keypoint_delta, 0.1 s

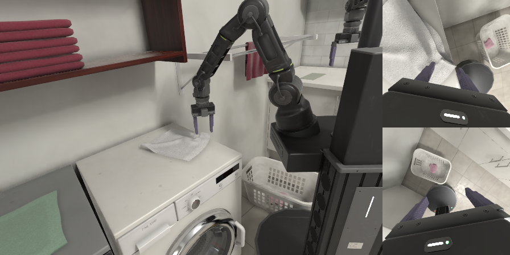R 777 233 1102, 0 100 0, 99 0 -11, 110. L 17 473 942, -3 100 7, 99 1 15, 66. Camera 1377, -4 43 90, 99 10 0

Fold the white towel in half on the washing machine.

R500500500500500500500500500 L499497500501500501501500501
